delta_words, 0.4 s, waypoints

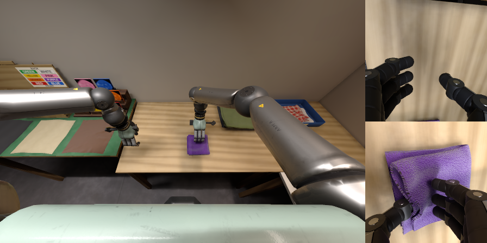R 102 688 396, 1 92 -40, 0 -40 -92, 18, tips 0 -21 145, 23 16 146, 0 15 145, -23 16 147. L -262 586 338, 0 99 14, 1 -14 99, 36, tips 0 28 145, 23 -26 147, 0 -26 146, -23 -26 147. Base. Head 0 52. Camera 1489, 0 79 61, 100 0 0

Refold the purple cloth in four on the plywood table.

R away 2 tipaway 0 open 21t500492499i500511500m500512501r500511500 L right 0 tipaway 0 close 1t500500500i500500500m500499500r500500500 B500500500
